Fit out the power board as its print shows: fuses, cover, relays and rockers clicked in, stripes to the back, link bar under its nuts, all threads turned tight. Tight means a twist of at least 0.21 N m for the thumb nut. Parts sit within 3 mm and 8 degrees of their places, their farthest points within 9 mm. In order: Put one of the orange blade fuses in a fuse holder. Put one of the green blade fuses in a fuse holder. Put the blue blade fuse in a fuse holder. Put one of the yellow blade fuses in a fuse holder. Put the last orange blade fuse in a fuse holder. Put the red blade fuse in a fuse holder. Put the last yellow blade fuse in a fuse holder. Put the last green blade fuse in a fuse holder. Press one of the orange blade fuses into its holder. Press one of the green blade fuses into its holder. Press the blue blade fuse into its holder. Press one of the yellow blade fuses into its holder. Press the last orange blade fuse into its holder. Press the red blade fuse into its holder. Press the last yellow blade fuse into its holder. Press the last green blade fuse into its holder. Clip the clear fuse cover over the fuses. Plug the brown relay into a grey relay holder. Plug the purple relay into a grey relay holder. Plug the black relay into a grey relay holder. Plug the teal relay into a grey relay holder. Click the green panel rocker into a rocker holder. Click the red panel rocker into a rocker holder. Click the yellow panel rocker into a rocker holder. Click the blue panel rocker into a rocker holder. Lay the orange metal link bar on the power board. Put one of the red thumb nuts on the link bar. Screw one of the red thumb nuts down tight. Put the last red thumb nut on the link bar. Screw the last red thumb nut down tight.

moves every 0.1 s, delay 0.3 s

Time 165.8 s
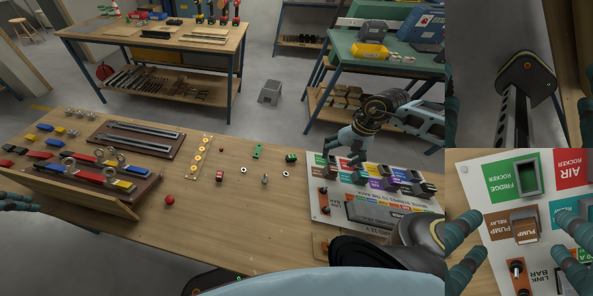C551 R599618339505600506586499449061t519461631i519539631m481539631r481461631e624550266 L386592272500600500551500586112t519566631i519434631m481434631r481566631e377558199 E484550

R466516515502540498500
R478526509501526498500e485511524
R490529503501513499500
R497523501
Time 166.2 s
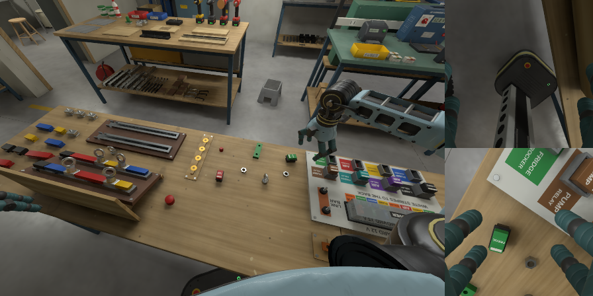C551 R581618348512599503528499404062t519461631i519539631m481539631r481461631e617556283 L386592272500600500551500586112t519566631i519434631m481434631r481566631e378558198 E484550

R500514499
hold
hold
hold
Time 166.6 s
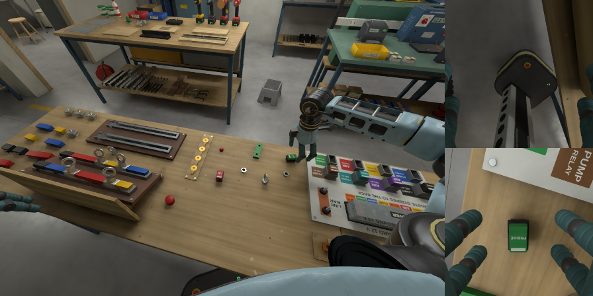C551 R575628350514599500505500400062t519461631i519539631m481539631r481461631e613560290 L386592271500600500551500586112t519566631i519434631m481434631r481566631e378558198 E484550

R500504499t500506500i500494500m500494500r500506500
R501509500500501500500t500512500i500488500m500488500r500512500
R501513500t500512500i500488500m500488500r500512500
R501512500t500512500i500488500m500488500r500512500
